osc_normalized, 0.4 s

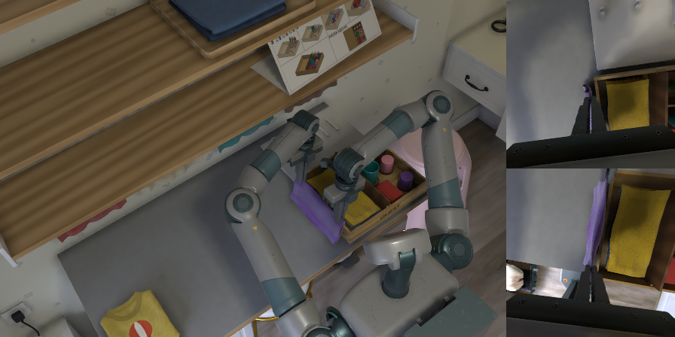R 387 -103 122, 0 9 -100, 0 -100 -9, 5. L 588 -105 121, 0 8 -100, 0 -100 -8, 5. Base. Camera -320 573 1588, 55 -30 -78, -57 -82 -8

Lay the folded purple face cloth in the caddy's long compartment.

[0.000, -0.243, 0.000, -0.025, 0.003, 0.000, 0.96, 0.003, -0.246, -0.001, -0.018, 0.005, 0.000, 0.97, 0.000, 0.000, 0.000]
